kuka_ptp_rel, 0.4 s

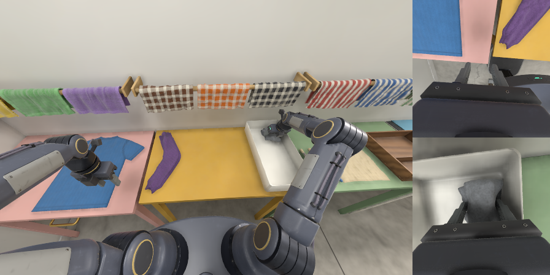R joints 28 49 2 65 -13 36 -22, 637 -460 30, 40 0 -91, -1 -100 0, 70. L joints -1 -7 -21 121 -25 61 -8, 290 359 172, -1 1 -100, 0 -100 -1, 48. Torso joints 480. Base. Head -3 49. Camera 51 -5 691, 66 -3 -75, -5 -100 0

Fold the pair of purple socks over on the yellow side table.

R: PTP_REL {A1 -0.70, A2 -4.83, A3 -0.04, A4 2.91, A5 0.15, A6 2.00, A7 0.40}
